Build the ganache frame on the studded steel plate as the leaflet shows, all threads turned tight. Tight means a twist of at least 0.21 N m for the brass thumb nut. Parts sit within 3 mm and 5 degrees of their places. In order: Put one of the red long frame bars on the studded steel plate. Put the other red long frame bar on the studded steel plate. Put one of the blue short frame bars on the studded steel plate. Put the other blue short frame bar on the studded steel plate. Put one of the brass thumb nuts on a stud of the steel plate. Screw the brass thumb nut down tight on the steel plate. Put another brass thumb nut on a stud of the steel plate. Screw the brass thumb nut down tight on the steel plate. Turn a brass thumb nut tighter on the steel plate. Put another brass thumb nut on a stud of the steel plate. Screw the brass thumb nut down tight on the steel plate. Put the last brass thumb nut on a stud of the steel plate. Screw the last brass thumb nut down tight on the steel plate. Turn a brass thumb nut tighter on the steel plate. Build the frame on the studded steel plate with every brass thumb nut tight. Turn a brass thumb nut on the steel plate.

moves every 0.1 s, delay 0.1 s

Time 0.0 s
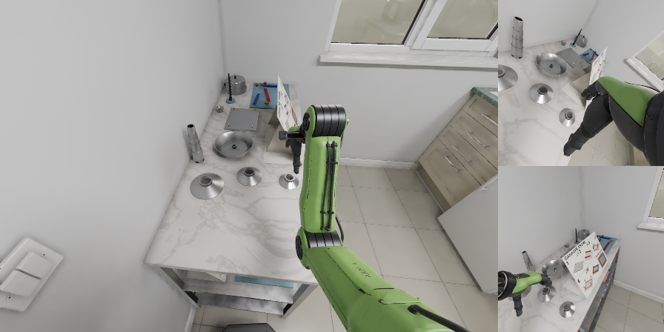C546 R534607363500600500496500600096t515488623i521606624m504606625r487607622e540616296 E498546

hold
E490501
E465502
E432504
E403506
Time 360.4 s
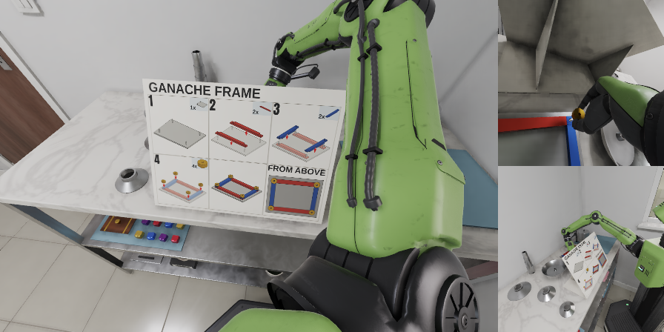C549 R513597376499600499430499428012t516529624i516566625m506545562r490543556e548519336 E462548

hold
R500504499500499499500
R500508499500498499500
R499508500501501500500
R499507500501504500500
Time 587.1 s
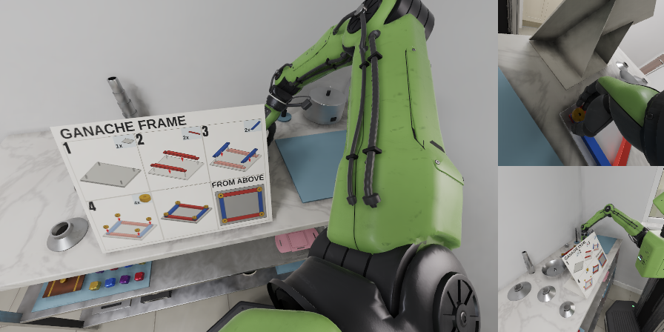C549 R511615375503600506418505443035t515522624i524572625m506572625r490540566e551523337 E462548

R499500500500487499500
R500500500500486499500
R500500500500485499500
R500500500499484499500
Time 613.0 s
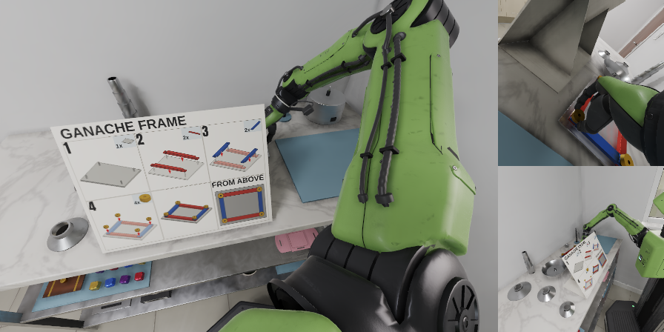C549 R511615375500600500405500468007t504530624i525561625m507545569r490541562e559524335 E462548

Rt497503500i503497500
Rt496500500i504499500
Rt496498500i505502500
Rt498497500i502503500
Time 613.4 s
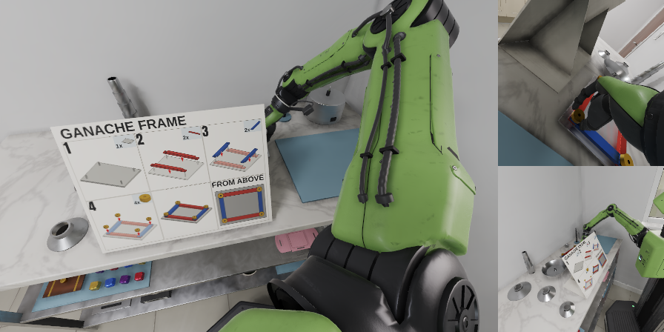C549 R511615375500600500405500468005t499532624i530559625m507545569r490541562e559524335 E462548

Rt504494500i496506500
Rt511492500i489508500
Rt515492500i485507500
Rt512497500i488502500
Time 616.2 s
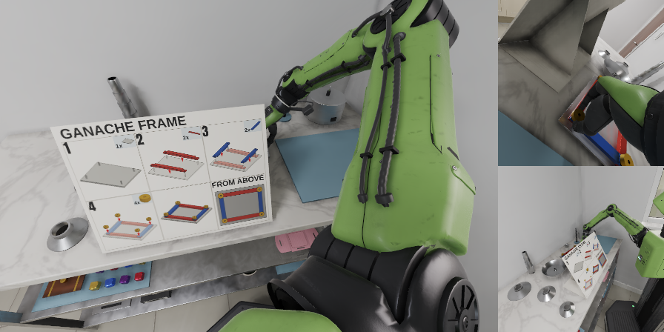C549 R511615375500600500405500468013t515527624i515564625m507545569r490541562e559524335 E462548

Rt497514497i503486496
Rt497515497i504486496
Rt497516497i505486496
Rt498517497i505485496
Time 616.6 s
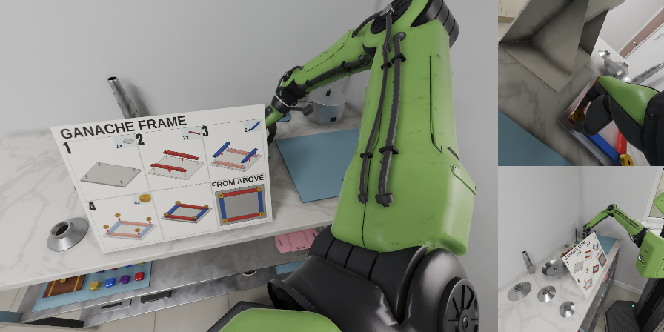C549 R511615375500600500405500468012t510527624i518563625m507545569r490541562e559524335 E462548

Rt499517497
Rt500517498i501484496
Rt502517498
Rt496503500i503497500
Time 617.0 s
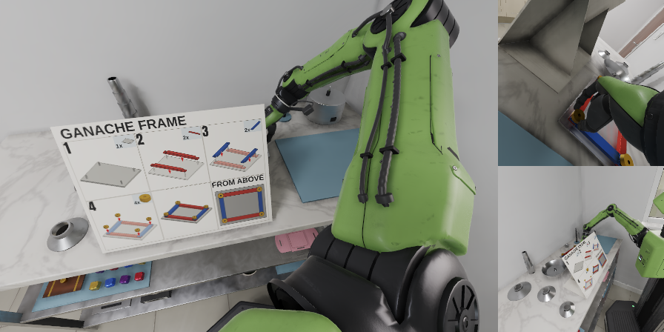C549 R511615375500600500405500468006t503532624i527560626m507545569r490541562e559524335 E462548

Rt496500500i504500500
Rt496498500i505502500
Rt499496500i501504499
Rt506493500i495507499
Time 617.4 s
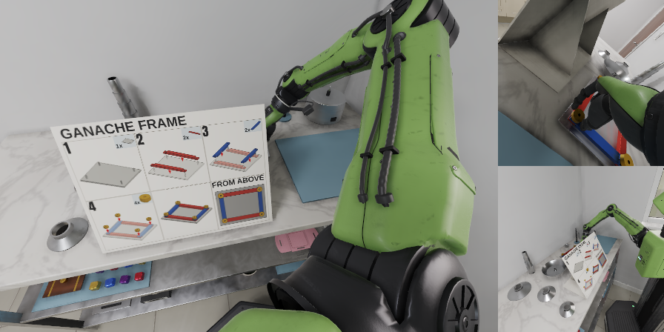C549 R511615375500600500405500468006t498532624i532560626m507545569r490541562e559524335 E462548

Rt513491500i488508500
Rt515493500i485506500
Rt511498500i489501500
Rt506506499i495493499
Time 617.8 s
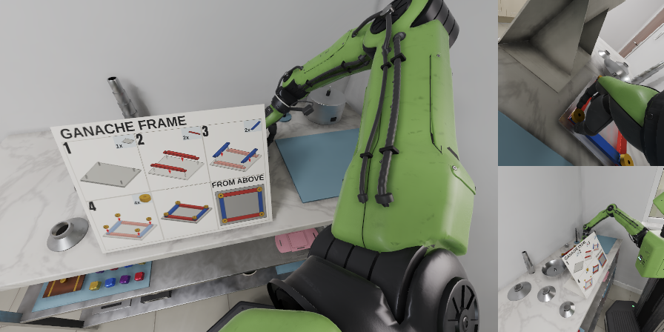C549 R511615375500600500405500468018t511523625i518568625m507545569r490541562e559524335 E462548

Rt503514497i500486497
Rt502516497i502485497
Rt498514496i502486496
Ri503486496
Rt497514497i504486496
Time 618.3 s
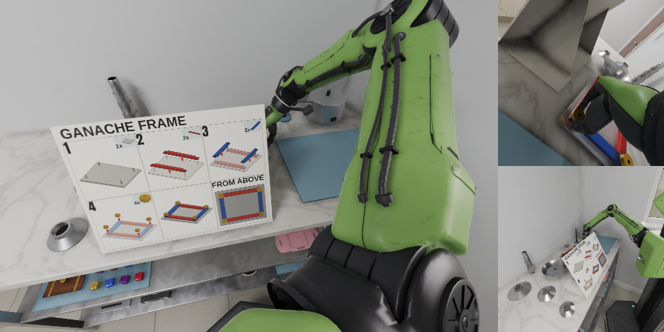C549 R511615375500600500405500468013t514527624i516564625m507545569r490541562e559524335 E462548

Rt498515497i505485496
Rt498516497
Rt499517497i503484495
Rt500517497
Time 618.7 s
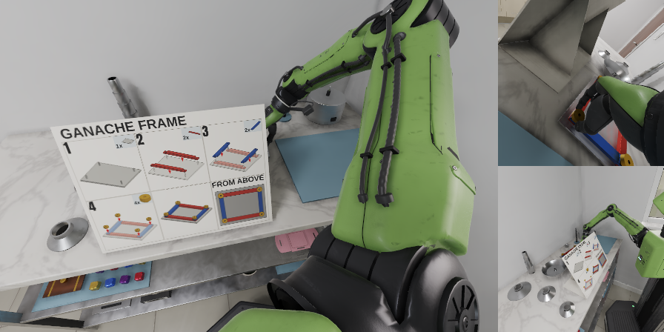C549 R511615375500600500405500468011t508528624i522563626m507545569r490541562e559524335 E462548

Rt501517498i500484496
Rt503516498
Rt496501500i504499500
Rt495498500i505502499
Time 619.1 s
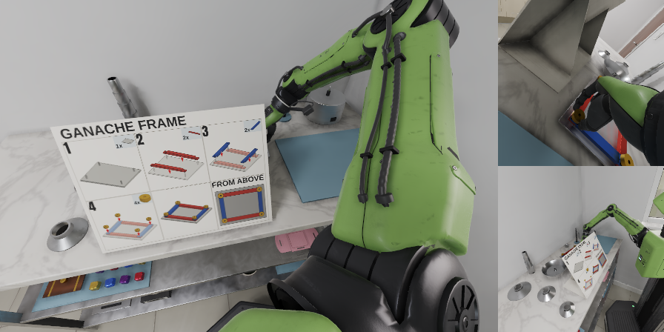C549 R511615375500600500405500468004t502533624i527559626m507545569r490541562e559524335 E462548

Rt497497500i504503499
Rt503494500i498506500
Rt510492500i490508500
Rt515492500i486507500
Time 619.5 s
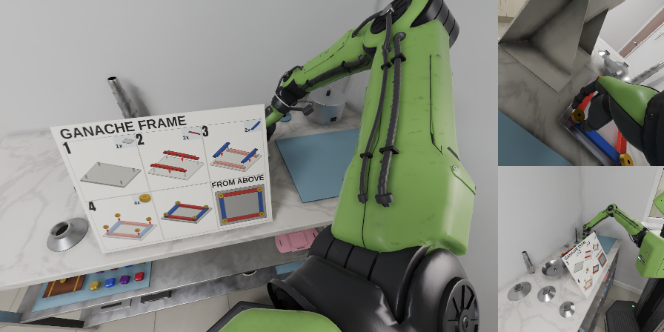C549 R511615375500600500405500468008t499530624i531562625m507545569r490541562e559524335 E462548

Rt513496500i487503500
Rt508503499i493496499
Rt504511498i498489498
Rt502516497i501485497
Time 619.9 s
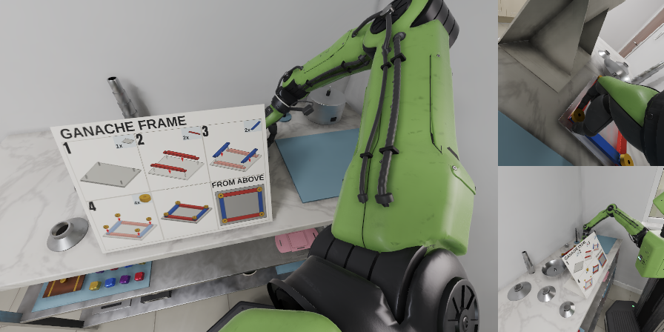C549 R511615375500600500405500468017t514524624i516567625m507545569r490541562e559524335 E462548

Rt499514497i502486497
Rt498514497i503486496
Rt497514497
Ri504486496
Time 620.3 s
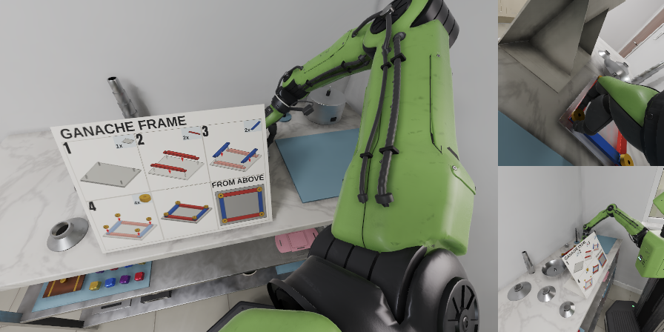C549 R511615375500600500405500468012t513527624i517564625m507545569r490541562e559524335 E462548

Rt497516497i504485496
Rt498517497i504485496
Rt498517497i502484495
Rt500517497i500484495
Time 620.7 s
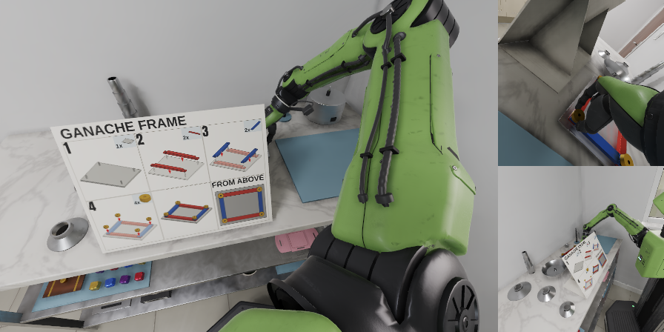C549 R511615375500600500405500468009t506529624i524562626m507545569r490541562e559524335 E462548

Rt502517498i499484496
Rt497502500i503497500
Rt496499500i504500500
Rt497497500i504502499
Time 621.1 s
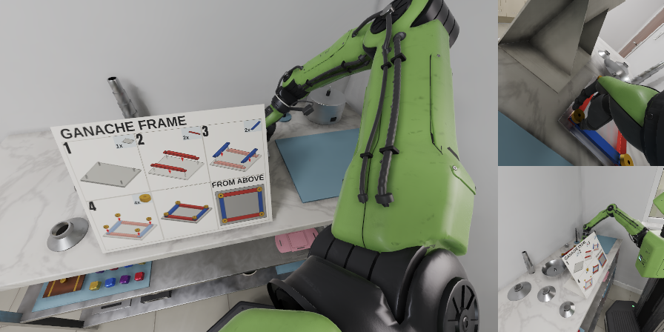C549 R511615375500600500405500468004t500533624i529559626m507545569r490541562e559524335 E462548

Rt500495500i500504499
Rt507492500i493507500
Rt514492500i487508500
Rt515493500i486506500
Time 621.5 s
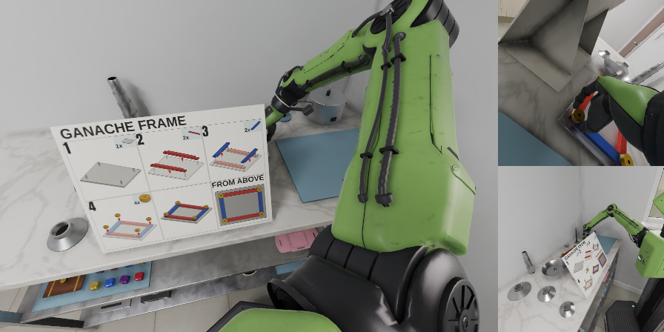C549 R511615375500600500405500468013t502527624i527565625m507545569r490541562e559524335 E462548

Rt511500500i491500500
Rt505508499i496492499
Rt502515497i500485497
Rt498515497i501485496
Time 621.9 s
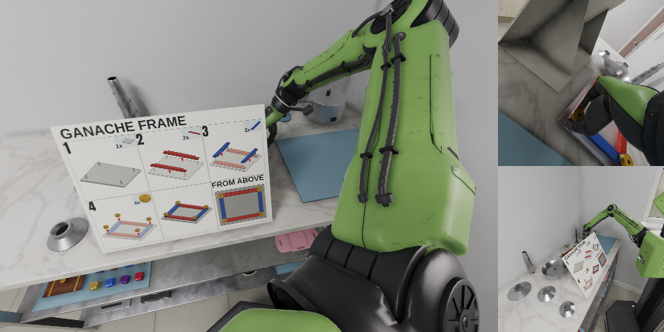C549 R511615375500600500405500468014t515526624i516565625m507545569r490541562e559524335 E462548

Ri502486496
Rt498514497i504486496
Rt498514497
Rt497515497i505486496
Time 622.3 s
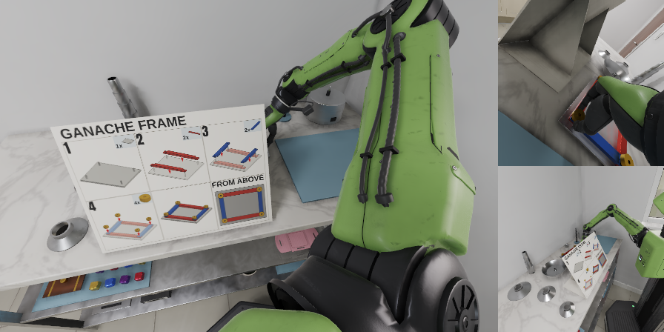C549 R511615375500600500405500468012t512527624i517564625m507545569r490541562e559524335 E462548

Rt497516497i504485496
Rt498517497i503484496
Rt499517498i501484496
Rt501517498i499484496
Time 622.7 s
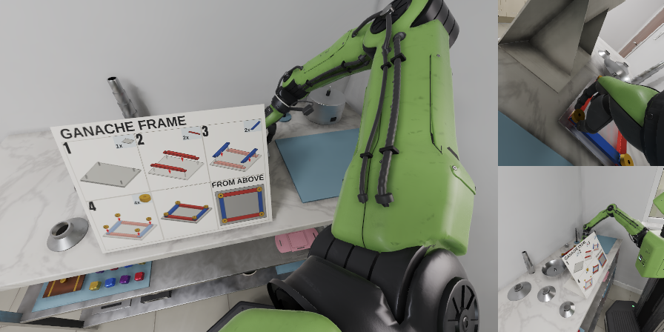C549 R511615375500600500405500468008t505530624i525561626m507545569r490541562e559524335 E462548

Rt505513499i499487496
Rt503508499i500492497
Rt498501500i503499499
Rt495498500i504502500
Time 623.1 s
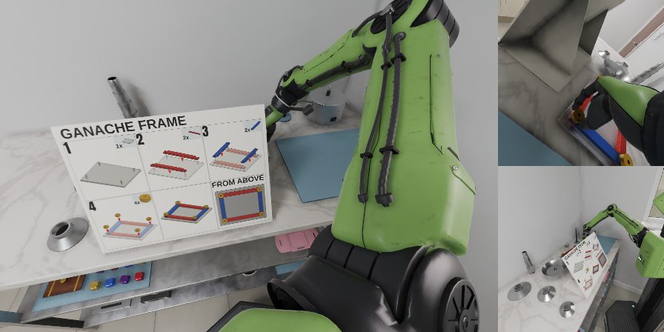C549 R511615375500600500405500468004t502533625i530559625m507545569r490541562e559524335 E462548

Rt497496500i500504500
Rt504493499i494507500
Rt512492500i488508500
Rt515493500i486507500
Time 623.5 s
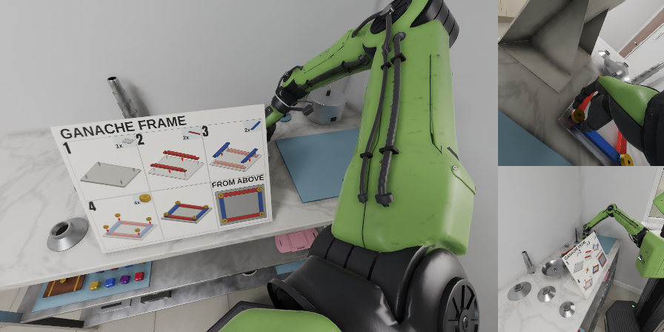C549 R511615375500600500405500468011t501528625i528564625m507545569r490541562e559524335 E462548

Rt499501500i501499500
Rt503500500i498501500m500499503r500499502
Rt504500499i496502500m500499505r500499504
Ri493504500
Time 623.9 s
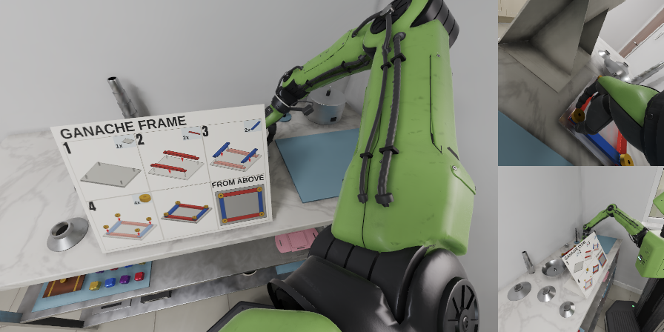C549 R511615375500600500405500468015t508525625i522567626m507544571r490541563e559524335 E462548

Rt504506500i495500500
Rt501505500i498496500
Rt501502500i499495500
Rt501499500i500494500
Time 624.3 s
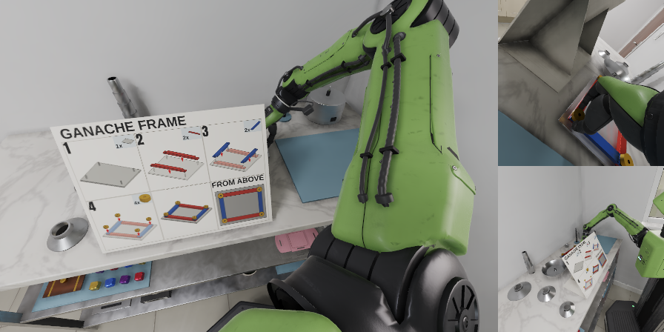C549 R511615375500600500405500468014t514526625i515568626m507544574r490540566e559524335 E462548

Ri501494500
Rt501506499i501496499
Rt501511498i501493498m500500498r500500498
Rt501516496i501490496m500500497r500500497
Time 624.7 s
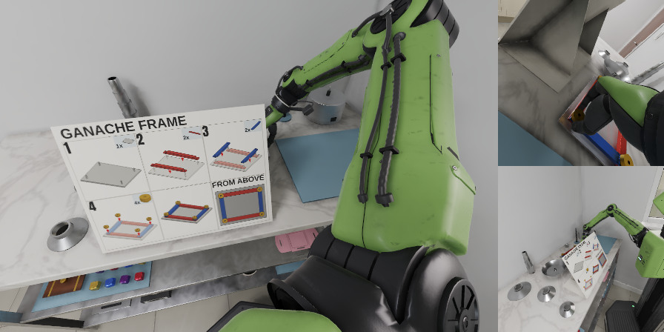C549 R511615375500600500405500468014t515525625i516565626m507544574r490540566e559524335 E462548

hold
Ri502488497m500500497r500500497
Rm500500497r500500497
Rm500500497
Rm500500497r500500497
